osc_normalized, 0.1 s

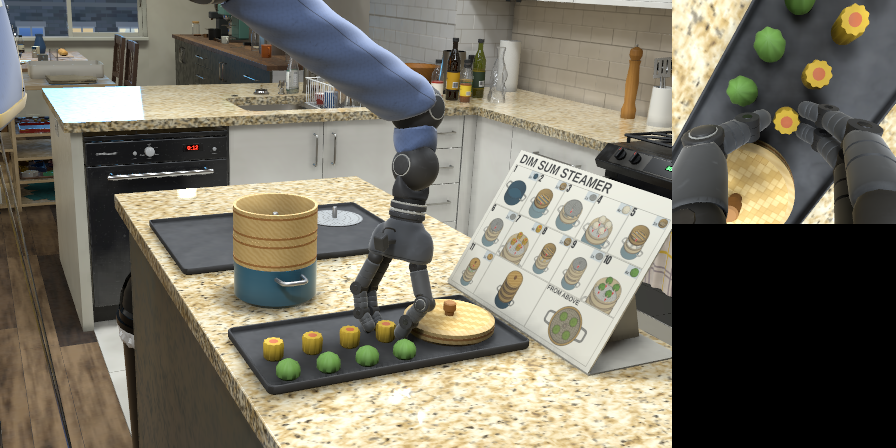R 828 -503 34, -17 -16 -97, -68 74 0, 32, tips 0 -28 177, 15 26 178, -15 26 178. Base. Camera 501 -1705 583, 18 94 -29, 98 -18 3

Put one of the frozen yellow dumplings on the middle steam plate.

[0.000, 0.000, 0.000, 0.000, 0.000, 0.000, 0.71, 0.000, 0.006, 0.000, 0.000, -0.006, 0.000, 0.000, -0.006, 0.000, 0.000, 0.000, 0.000]
